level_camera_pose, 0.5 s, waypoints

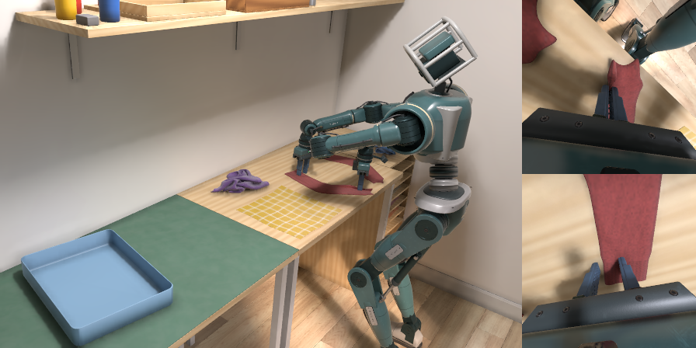R 245 929 2090, -4 100 -4, -68 -6 -73, 34. L 487 929 1962, -2 100 -7, -19 -7 -98, 4. Base. Camera 1723, 3 41 91, 100 -6 0
R561732772496600496432494427034 L622732740498600493481493402004 B500500500

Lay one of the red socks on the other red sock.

R561725772498600498432497427000 L621725741499600497481497402000
